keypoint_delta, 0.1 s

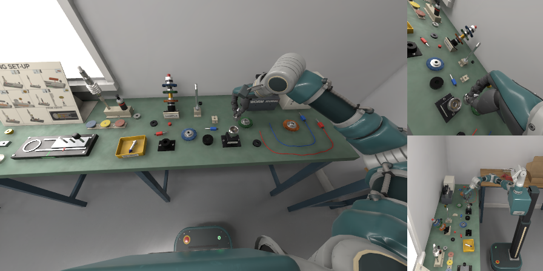R 135 370 401, 1 100 -1, -47 1 88, 3, tips 16 38 123, 23 51 124, 6 60 126, -10 42 56, -22 42 51. Base. Camera 558, 0 80 60, 100 0 0

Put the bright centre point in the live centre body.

R500500500498499504502499496t502516493i498495498m499486492r500500500l500500500 B500500500
